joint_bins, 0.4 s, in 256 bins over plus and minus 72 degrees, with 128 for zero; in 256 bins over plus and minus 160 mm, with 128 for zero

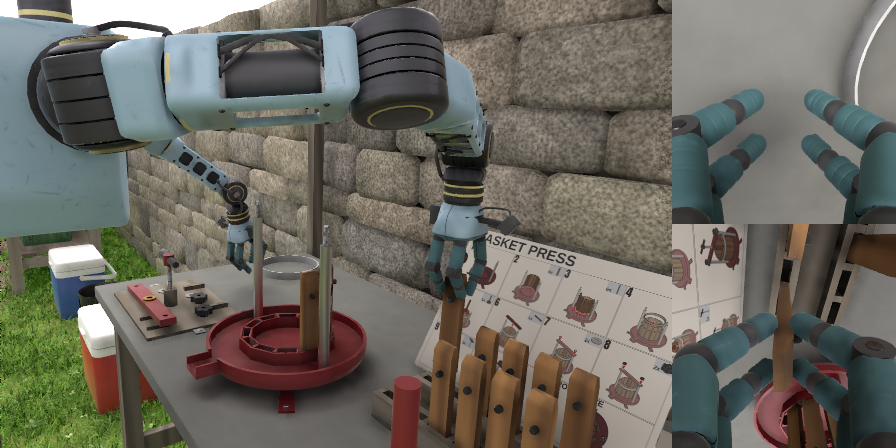R joints 100 40 -116 76 -77 73 22, 560 -261 226, 0 0 -100, -98 -18 0, 7, tips 19 -12 131, 19 12 132, -19 12 131, -19 -12 131. L joints 80 54 -120 61 -82 39 24, 552 471 65, 25 7 -97, 93 25 26, 26, tips 19 21 131, 19 -21 131, -19 -21 131, -19 21 131. Torso joints 732. Base. Camera -33 -768 493, 56 80 -22, 82 -57 3

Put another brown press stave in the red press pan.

126 107 136 123 128 134 60 0 128 128 128 128 128 128 128 128 128 128 128 128 128 128 128 129 128 128 129 59 128 128 128 128 128 128 128 128 128 128 128 128 128 128 128 128
